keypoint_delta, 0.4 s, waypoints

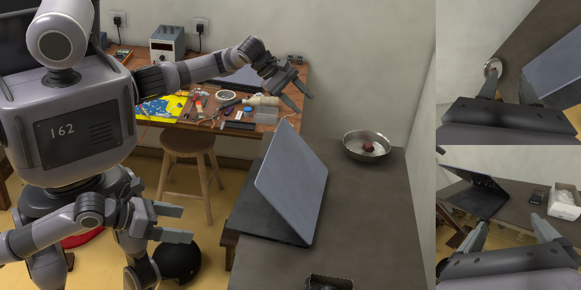R -73 801 824, 91 37 20, 27 -17 -95, 94. L 247 711 1221, 72 67 -20, -68 60 -42, 44. Camera 943, 1 58 82, 100 -1 0

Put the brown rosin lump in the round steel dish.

R500500500 L399493434486511510491499454
